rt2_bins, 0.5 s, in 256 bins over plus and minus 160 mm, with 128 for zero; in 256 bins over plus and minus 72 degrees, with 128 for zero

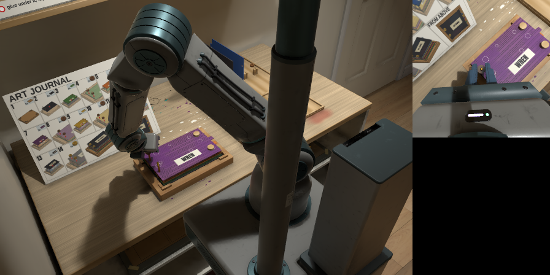R 451 174 106, 46 -38 -80, -64 -77 1, 18. Base. Camera -352 448 863, 64 -39 -66, -56 -83 -5

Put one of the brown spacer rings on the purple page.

0 127 128 118 128 128 128 255 128 128 128
